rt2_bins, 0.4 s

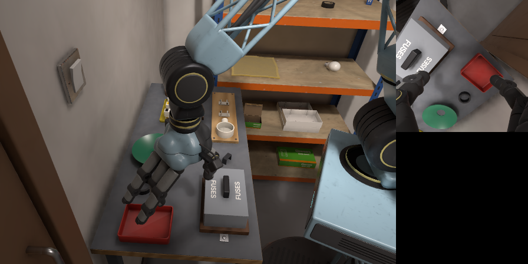R 453 286 172, 1 1 -100, 45 90 1, 111, tips 0 -72 176, 30 124 157, 0 63 178, -30 124 157. Camera 244 669 676, 33 -71 -62, -89 -45 3

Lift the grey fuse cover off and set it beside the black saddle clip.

0 108 89 120 129 127 72 118 128 136 128 128 128 128 128 116 128 128 128 128
